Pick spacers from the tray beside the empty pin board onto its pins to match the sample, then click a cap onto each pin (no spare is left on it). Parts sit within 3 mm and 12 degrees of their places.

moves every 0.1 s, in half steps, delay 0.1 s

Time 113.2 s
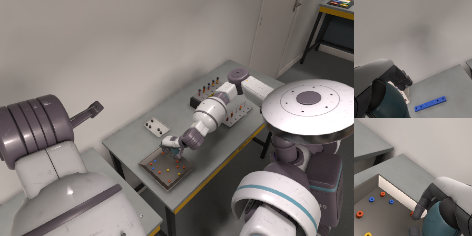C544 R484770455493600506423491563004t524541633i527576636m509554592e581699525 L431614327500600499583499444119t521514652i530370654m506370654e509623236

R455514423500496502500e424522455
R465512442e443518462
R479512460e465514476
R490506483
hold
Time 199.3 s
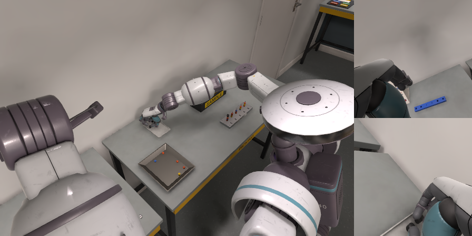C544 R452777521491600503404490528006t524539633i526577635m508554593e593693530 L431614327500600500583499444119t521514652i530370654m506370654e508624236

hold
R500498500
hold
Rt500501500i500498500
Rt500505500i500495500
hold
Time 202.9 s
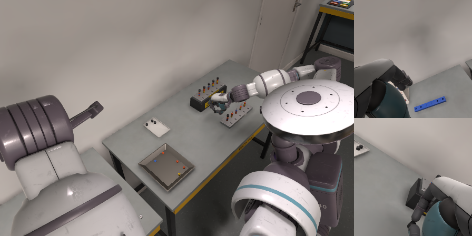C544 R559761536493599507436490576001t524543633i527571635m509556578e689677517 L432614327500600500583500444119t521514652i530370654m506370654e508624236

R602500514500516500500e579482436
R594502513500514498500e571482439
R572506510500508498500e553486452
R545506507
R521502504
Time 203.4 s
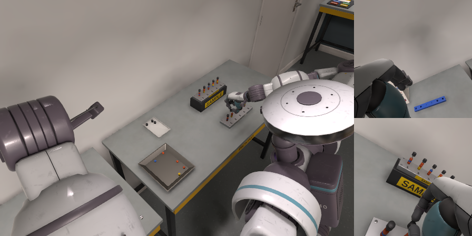C544 R583761539494599508445490583001t524543633i527571635m509556578e709672501 L432614327500600500583500444119t521514652i530370654m506370654e508624236

hold
R500502500500502498500
hold
hold
R500504500
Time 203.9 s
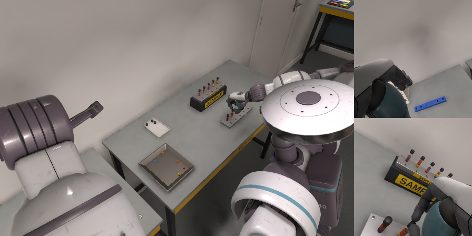C544 R584762539495600508445491583001t524543633i527571635m509556578e711671499 L431614327500600500583499444119t521514652i530370654m506370654e508624236

R500510500
R500512500
R500512502
R500510500
R500510500
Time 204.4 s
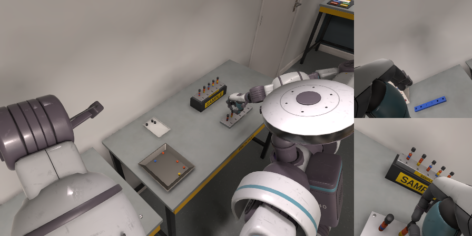C544 R584764539495600508445491583001t524543633i527571635m509556578e710671500 L432614327500600500583499444119t521514652i530370654m506370654e508624236

R500510500
R500510500
R500514502
R500516502
hold
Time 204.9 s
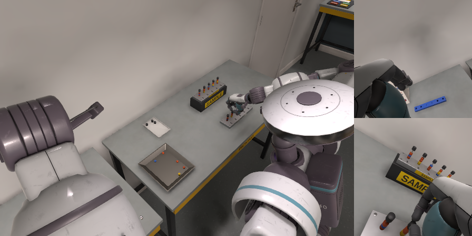C544 R584765539495600508445490583001t524543632i527572635m509556578e710672500 L432614326500600500583500444119t521514652i530370654m506370654e508624236

hold
R500506500i501494498
R500502500t501505499i501495499
R500498500t501504499i501496499
R500496500m500499501
Rt500503499i500497499
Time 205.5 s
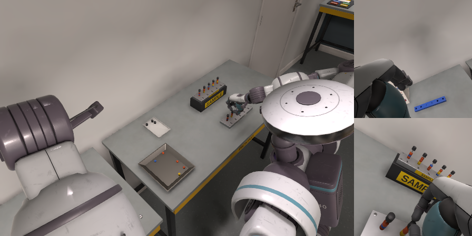C544 R584765539495600508445491583001t524543633i527572635m509556578e710671500 L431614327500600500583499444119t521514652i530370654m506370654e508624236

Rm500499502
Rm500500503
Rt500502499i500498499m500500503
Ri500499499
Rt500501500i500499500m500500499
Rt500499500i500501500m500500498
hold
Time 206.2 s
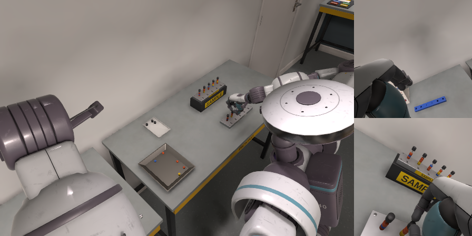C544 R584765539495600508445491583000t524543633i527572636m509555582e710671500 L432614327500600500583499444119t521514652i530370654m506370654e509624236

Rt500498500i500502500
Rt500496500i499505500m500499504
Rm500500507
Rt500498500m500500507
Rm500500507
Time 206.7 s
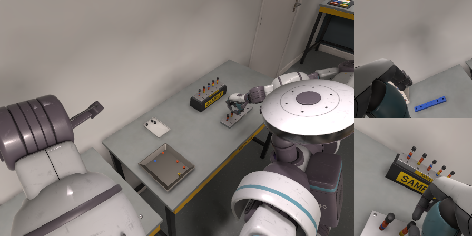C544 R584765539495600508445491583005t524539633i526576636m509554584e710671500 L432614327500600500583499444119t521514652i530370654m506370654e508624236

Rm500499506
hold
Rm500500502
R500498500
R498488500
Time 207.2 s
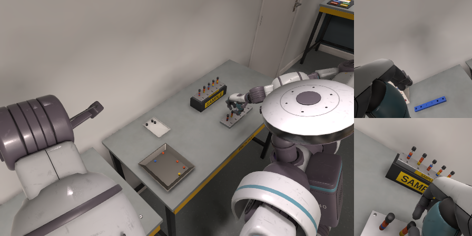C544 R584765539495600508445491583006t524539633i526577636m509554592e710671500 L432614327500600500583499444119t521514652i530370654m506370654e508624236

R492478501
R468478498500496500500
R439484497500490500500
R415494496500484500500
R401500496500478500500
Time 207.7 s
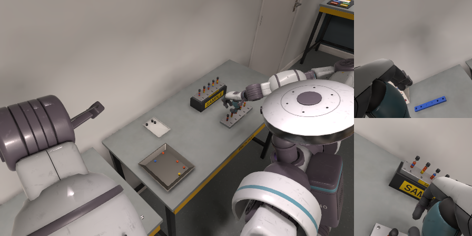C544 R575760539494600508441490580006t524539633i526577636m509554592e706672504 L432613326500600500583500444119t521514652i530370654m506370654e509624236

R395504494500474500500
R395504494500474500500
R395506494500474502500
R395508494500474502500
R395510494500474502500e413518544
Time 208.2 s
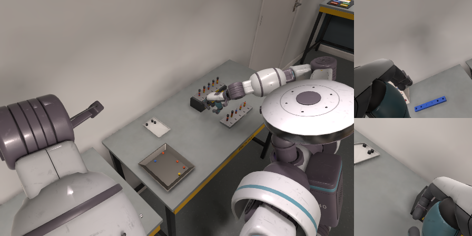C544 R547761537493600506424491564006t524539633i526577636m509554592e686678519 L432614327500600499583499444119t521514652i530370654m506370654e509623236

R395510494500474500500
R395508494500474502500
R397512494500474502500
R395510494500474502500
R395512494500474502500e404512523
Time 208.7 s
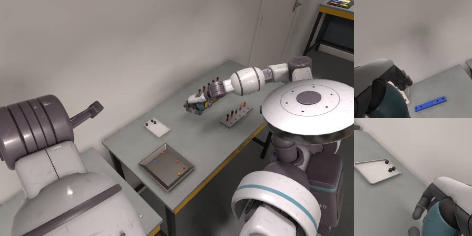C544 R518764535492600504410491544006t524539633i526577636m509554592e661683530 L431614327500600499583499444119t521514652i530370654m506370654e508623236

R395512494500474502500e400508520
R395512494500474502500e401506516
R397514494500474502500e401506512
R397512496500476502500
R397514494500476500500
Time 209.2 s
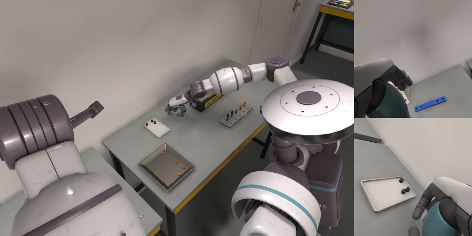C544 R489767533491600502403491520006t524539633i526577636m509554592e634686535 L431614327500600499583499444119t521514652i530370654m506370654e509623236

R397516494500474500500
R401516496500476502500
R411514496500482502500e412512488
R433514496500490502500e432510488
R457510497500496502500e457508491
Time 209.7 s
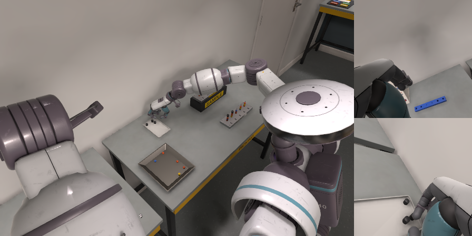C544 R463771532491600500400491500006t524539633i526577636m509554592e606689533 L431614327500600499583499444119t521514652i530370654m506370654e509623236

R482506498
hold
hold
hold
R500514496
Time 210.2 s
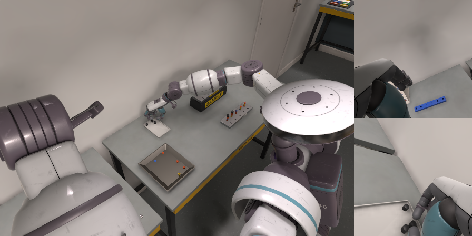C544 R459772531490600500400490499006t524539633i526577636m509554592e600690532 L432613327500600500583500444119t521514652i530370654m506370654e509624236

R499524492
R501526494
R500520500
R500512500
hold
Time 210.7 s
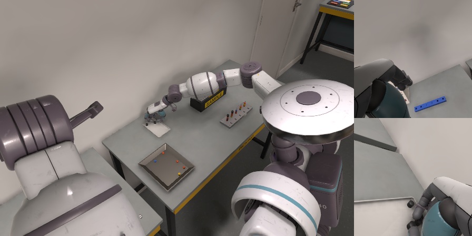C544 R459778530490600500400490499006t524539633i526577636m509554592e600692532 L431614327500600500583499444119t521514652i530370654m506370654e508624236

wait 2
Rt500502500i500498499
Rt501505500i501494500
hold
Rt500504500i500495500
Rt500503500i501495500
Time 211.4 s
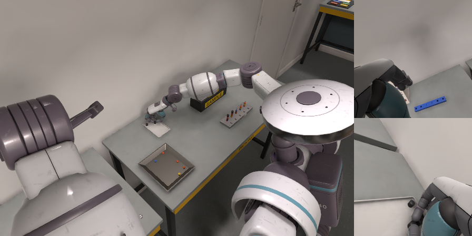C544 R459778530490600500400490499000t524543633i527572636m509554592e599693532 L432614327500600500583499444119t521514652i530370654m506370654e508624236

Rt500500499i500497498
Rt501502498i501497498m500500497
R500494500m500500496
R502484502t501505498i501495498
R508470503m500500496
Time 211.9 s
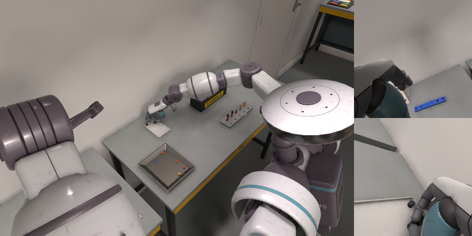C544 R459777530490600500400490499000t524542633i527571636m509554589e600692532 L431614327500600500583499444119t521514652i530370654m506370654e508624236

R523464503500502500500t501506498i501494498m500500496
R551462506500508500500t501507497i501494497m500500496e558470513
R582468511500516500500i501493497m500500496e582470515
R600474514500522500500e602478512
R606478514498524500500t500508496i501492496m500500496e608486508
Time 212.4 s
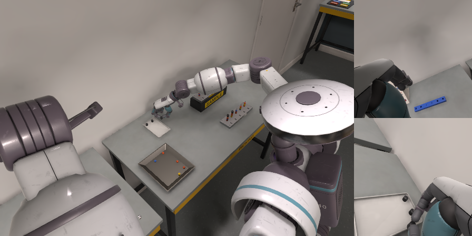C544 R473768532490599501401490508000t524542633i527571636m509554583e612687534 L431614327500600500583499444119t521514652i530370654m506370654e508624236

R608486513498524498500e607490502
R606486514500524498500
R606486514500524498500t502508497m500501498
R608492513500524498500
R608490513500524500500
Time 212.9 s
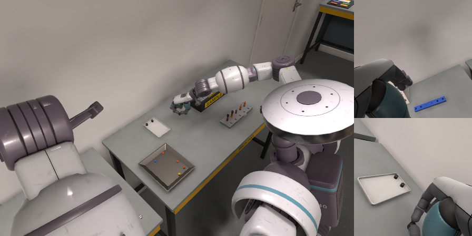C544 R502764536490599503405490530000t524542633i527571636m509555579e641684534 L431614327501600500583499444119t521514652i530370654m506370654e508624236

R610492513500524498500
R608492513500524498500
R606494514500524498500
R608494513500524498500
R608494513498524498500
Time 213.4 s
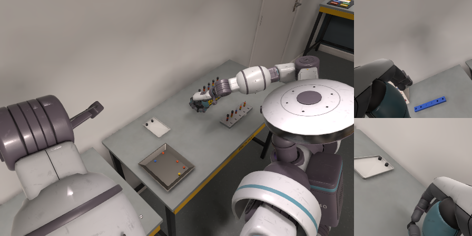C544 R531762540491599505415490551000t524542634i527571636m509555579e669682527 L432614327500600500583500444119t521514652i530370654m506370654e508624236

R608496513498524498500
R609496515500524500500
R608498513500524500500e584482448
R608498513500524498500t501506497i501494497e584486444
R608498513500524498500t501507497e579488438
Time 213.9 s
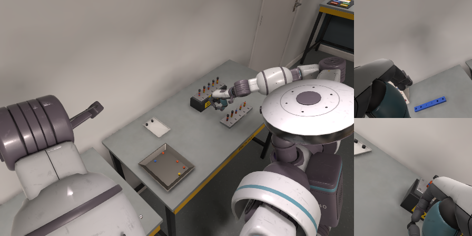C544 R561761544492599506428490569000t524542634i527571636m509555579e693676514 L432614327500600500583499444119t521514652i530370654m506370654e508624236

R606496514500524498500t501506497
R604504512500522498500t501507497
R592500511500520500500
R572504510500512498500i501493496
R547506507
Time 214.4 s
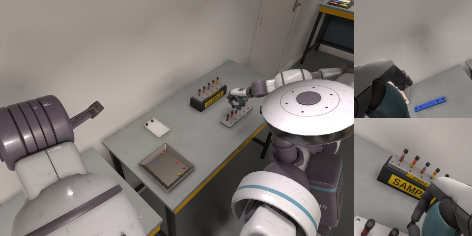C544 R588761547493599508444490582000t524542634i527571636m509555579e713672497 L432614327500600500583500444119t521514652i530370654m506370654e508624236

R523504503500502498500i501494497
Rt501504498i501496498
Rm500500501
Rm500500502
R500500500
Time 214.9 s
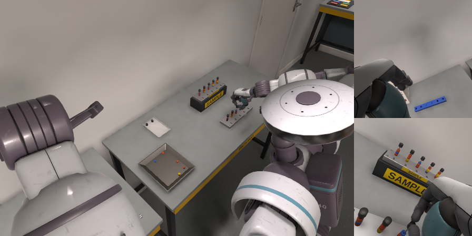C544 R593762548495600508445491583000t524542634i527571636m509555580e716670493 L431614327500600500583499444119t521514652i530370654m506370654e508624236

R500504502
R500510502
R500512500
R500512500e498508502
R500512500e498510502
R498510500
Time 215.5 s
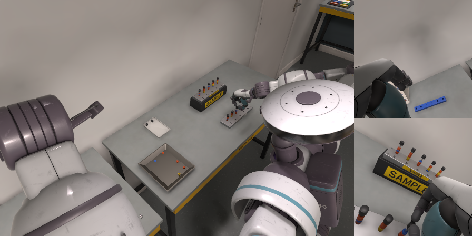C544 R593764548495600508445491583000t524542633i527571636m509555581e716671494 L431614327500600500583499444119t521514652i530370654m506370654e508624236

R500510500t501505498m500500501
R500510500
R500514500t501506498m500500499
R500516500i501495498
Rt501507498i501494498m500500498
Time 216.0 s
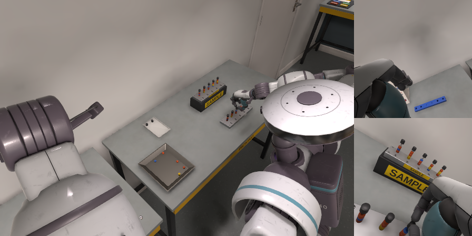C544 R593765548494600508445490583000t524542633i527571636m509555581e715671494 L432614326500600500583500444119t521514652i530370654m506370654e508623236

hold
R498514502t501508497i501492497
hold
R498512502i501493498m500501499
R500506502t501506498i501495498
R500502502t501506499
R498498502t501505499i501496499
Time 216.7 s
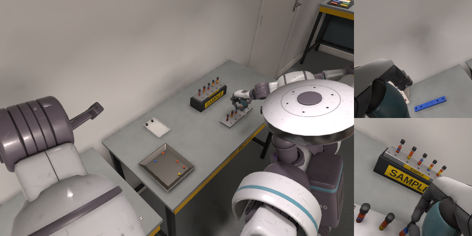C544 R593765548494600508445490583001t524542633i527570636m509556579e715671494 L432614326500600500583500444119t521514652i530370654m506370654e508624236

R498496500i500497499m500499501
Rt501505498m500499502
Rt501504498m500499503
Rm500499503
Rm500500503
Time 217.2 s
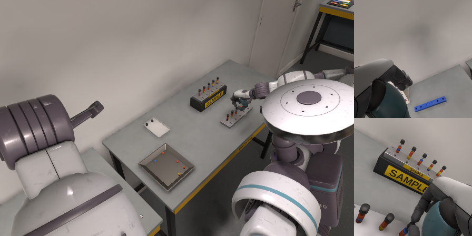C544 R593765548495600508445491583000t524542634i527570636m509555581e715671494 L432613327500600500583500444119t521514652i530370654m506370654e509623236

Rt500503499i500499499m500500501
Rt500501500m500500499
Rt500499500i500501500
hold
Ri500502500
Rt500498500
Rt500497500i499505500m500500502
Rt500496500i499506500m500500506
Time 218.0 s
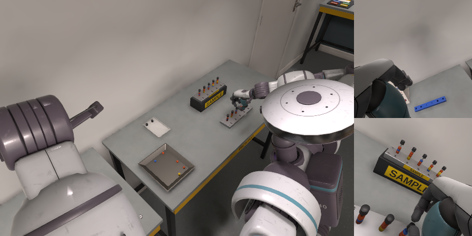C544 R592765548495600508445491583002t524540634i527571636m509555581e715671494 L431614327500600500583499444119t521514652i530370654m506370654e509623236

Rt500499499m500500508
Rt500501499m500500507
Rm500500505
Rm500500503
R500498500m500500502
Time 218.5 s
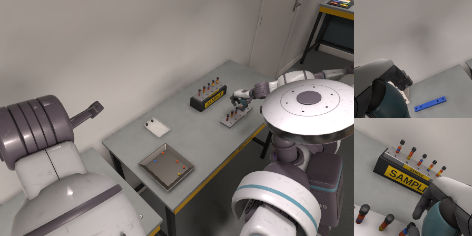C544 R593765548495600508445491583007t524539633i526577636m509554591e715671494 L432614327500600500583499444119t521514652i530370654m506370654e509623236

R498486500
R492474499
R468470498500496500500
R441474495500492500500
R415484494500484500500
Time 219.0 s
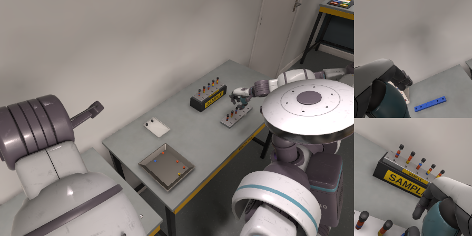C544 R590760548494600508444490582006t524539633i526577636m509554592e715671495 L432613327500600500583500444119t521514652i530370654m506370654e508623236

R398492492500480500500
R390496493500478500500
R390500491500476500500
R392502491500476500500
R394502490500476502500
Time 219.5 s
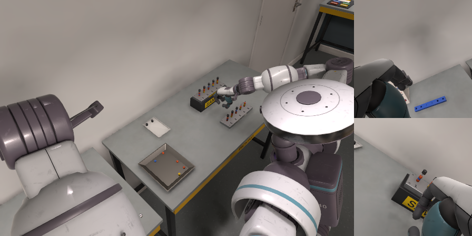C544 R563758546494600506430491571006t524539633i526577636m509554592e697675512 L431614327500600499583499444119t521514652i530370654m506370654e509623236

R392504491500476502500
R392508491500476502500
R392508491500476502500e409514545
R394508490502478500500e408514539
R386506491502476502500e400512538
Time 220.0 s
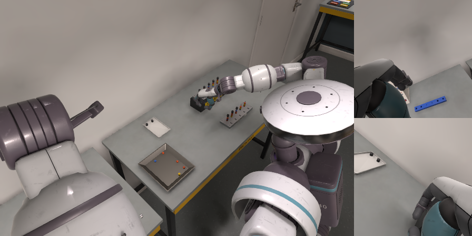C544 R534759543492600504416491554006t524539633i526577636m509554592e674680525 L431614327500600499583499444119t521514652i530370654m506370654e509623236

R388510489500476502500
R394514492500476500500
R394510492500476502500
R394514490500478502500
R394516490500478502500e397506512
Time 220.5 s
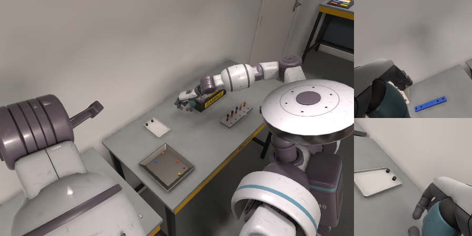C544 R504762540491600503406491533006t524539633i526577636m509554592e647684533 L431613327500600499583499444119t521514652i530370654m506370654e509623236

R394516490500476502500
R394516490500476502500
R396520490500478500500
R396520490500478502500
R400524492500480502500e400516488
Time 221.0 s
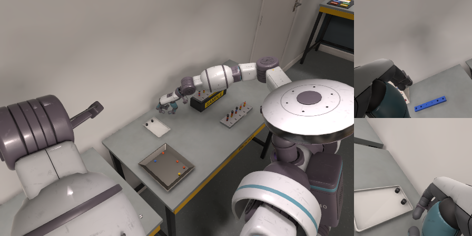C544 R475766537491600501401491512006t524539633i526577636m509554592e618687535 L431614327500600499583499444119t521514652i530370654m506370654e509623236

R411526492502484502500
R435522496502490502500
R461520496
R486512500500498500500
hold
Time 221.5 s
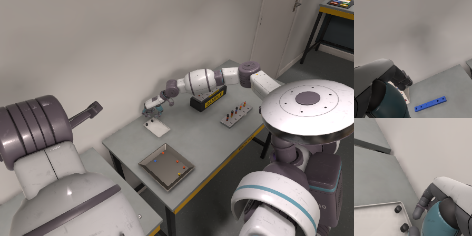C544 R455772535490600500400490499006t524539633i526577636m509554592e596692531 L431614327500600499583499444119t521514652i530370654m506370654e508624236

hold
hold
R500514496
R499524492
R501528492
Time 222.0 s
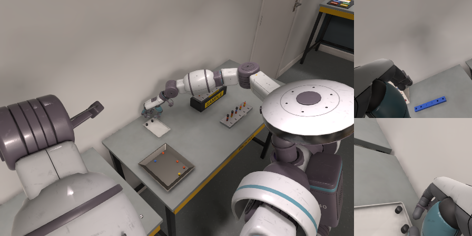C544 R454773535490600500400490499006t524539633i526577636m509554592e596693531 L432614327500600500583500444119t521514652i530370654m506370654e509624236

R500522496
R500512500
hold
hold
hold
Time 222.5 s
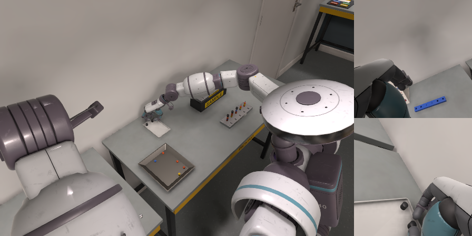C544 R454778534490600500400490499006t524539633i526577636m509554592e595695530 L432614327500600500583499444119t521514652i530370654m506370654e508624236

Rt500501500i500498499
Rt500505500i501494499
hold
Ri501495500
Rt500503500i500496500
Rt500500499i500499499
Rt501502498i501497498m500500497
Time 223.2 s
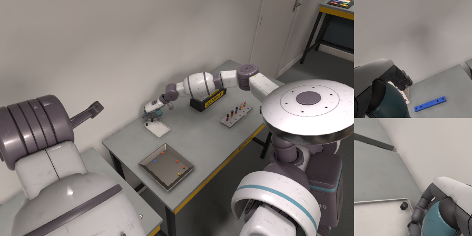C544 R454777534490600500400490499000t524543634i527572636m509554592e595695530 L432614327500600500583499444119t521514652i530370654m506370654e508624236

Rt501505497i501495497m500499496
hold
R500492500t501507497i501493497m500500496
R502482500m500500496
R510470503m500500496e513478507
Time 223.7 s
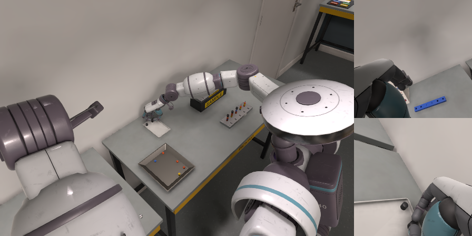C544 R454777534491600500400491499000t524543633i527572635m509554588e595695530 L431614327500600500583499444119t521514652i530370654m506370654e508624236

R525464505500502500500m500500496
R555460510500508500500
R584466512500514500500m500500496
R601468518500518500500
R609474515498522500500e608476511
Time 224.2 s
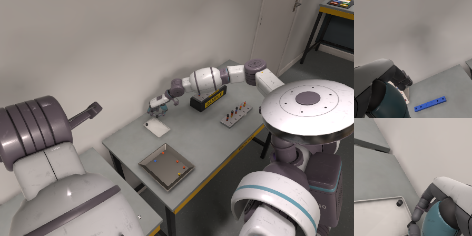C544 R465768536490600501401490504000t524543633i527571635m509554582e608688534 L431614327501600500583499444119t521514652i530370654m506370654e508624236

R609478515498522500500m500501498e609478505
R609480515500522498500e607484500
R609484515500522498500e606488494
R609486517500522498500
R611486517498522498500
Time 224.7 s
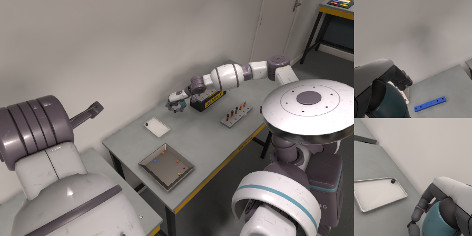C544 R495762540490599503404490525000t524543633i527571635m509555579e638684535 L431614327501600500583499444119t521514652i530370654m506370654e508624236

R611488515498522498500
R611488517500522498500
R609490517500522498500
R609490515500522498500
R609490515500522500500
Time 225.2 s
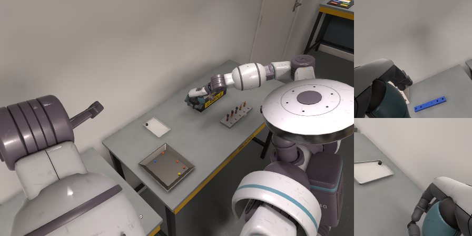C544 R522759544491599504410490542000t524543633i527571635m509555579e666681528 L432614327500600500583500444119t521514652i530370654m506370654e508624236

R611494517500522500500
R611494517500522498500
R611494515500522498500
R611496515498522498500e586488444
R611498515500522498500e583494438
